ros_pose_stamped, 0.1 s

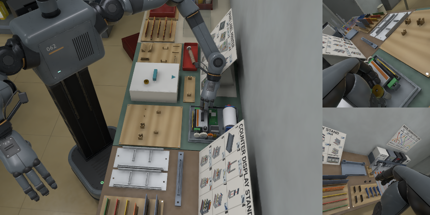R 539 -319 477, 0 0 -100, 100 0 0, 96, tips 17 -13 122, 29 106 123, 6 107 125, -18 107 121. L 465 423 81, -4 6 -100, -52 85 7, 32, tips 17 -23 123, 26 -71 125, 6 -71 124, -13 -40 67. Base. Camera 1017 -272 1125, -50 39 -77, 65 76 -5
right_pose: {position: {x: 0.5388, y: -0.3190, z: 0.4766}, orientation: {x: -0.707, y: -0.707, z: 0.000, w: 0.000}}
right_gripper: {position: 0.0960}
right_thumb: {thumb_x: 0.0168, thumb_y: -0.0127, thumb_z: 0.1219}
right_index: {index_x: 0.0291, index_y: 0.1060, index_z: 0.1235}
right_middle: {middle_x: 0.0056, middle_y: 0.1070, middle_z: 0.1246}
right_ring: {ring_x: -0.0180, ring_y: 0.1068, ring_z: 0.1211}
left_pose: {position: {x: 0.4645, y: 0.4227, z: 0.0806}, orientation: {x: 0.270, y: -0.962, z: -0.032, w: 0.009}}
left_gripper: {position: 0.0315}
left_thumb: {thumb_x: 0.0169, thumb_y: -0.0230, thumb_z: 0.1234}
left_index: {index_x: 0.0257, index_y: -0.0711, index_z: 0.1247}
left_middle: {middle_x: 0.0056, middle_y: -0.0710, middle_z: 0.1245}
left_ring: {ring_x: -0.0131, ring_y: -0.0403, ring_z: 0.0667}
base: {forward: 0.0000, left: 0.0000, turn_left: 0.000}

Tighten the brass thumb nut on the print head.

right_pose: {position: {x: 0.5384, y: -0.3192, z: 0.4767}, orientation: {x: -0.707, y: -0.707, z: 0.000, w: 0.000}}
left_pose: {position: {x: 0.4643, y: 0.4226, z: 0.0807}, orientation: {x: 0.270, y: -0.962, z: -0.032, w: 0.009}}
left_gripper: {position: 0.0231}
left_thumb: {thumb_x: 0.0169, thumb_y: -0.0271, thumb_z: 0.1231}
left_index: {index_x: 0.0257, index_y: -0.0661, index_z: 0.1247}
left_middle: {middle_x: 0.0056, middle_y: -0.0659, middle_z: 0.1245}
left_ring: {ring_x: -0.0132, ring_y: -0.0406, ring_z: 0.0661}
base: {forward: -0.0002, left: 0.0000, turn_left: 0.000}
